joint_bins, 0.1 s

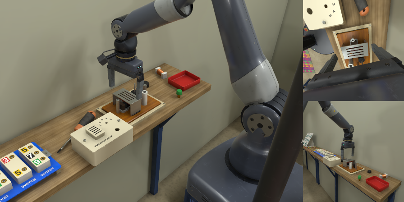R joints -13 39 83 1 58 89, 526 108 103, 0 1 -100, 97 24 1, 110. Torso joints 524. Base. Camera -242 671 720, 61 -55 -57, -64 -76 4

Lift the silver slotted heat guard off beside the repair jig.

130 128 128 129 129 130 254 128 128 128 128
